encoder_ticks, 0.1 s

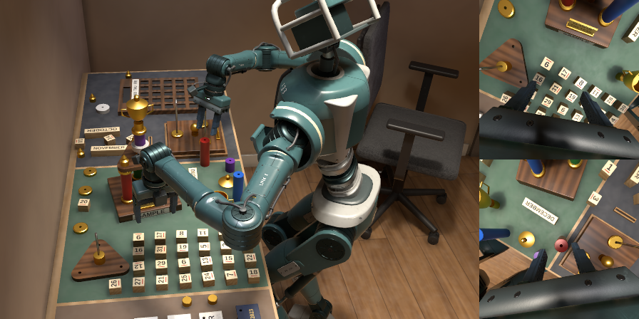R joints 70 24 -69 114 -104 94 8, 386 -1 145, 6 25 -97, 97 -24 0, 48. L joints 119 98 -118 123 -91 85 -15, 333 407 135, 11 -9 -99, -65 -76 0, 86. Torso joints 332. Base. Camera -309 1398 1202, 30 -74 -60, -91 -41 4
2849,2316,1260,3340,859,3114,2144,48,3406,3164,704,3446,1016,3016,1879,86,332,0,0,2048

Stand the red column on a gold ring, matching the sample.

2842,2303,1248,3321,846,3102,2127,48,3406,3165,704,3446,1016,3016,1878,86,332,0,0,2048
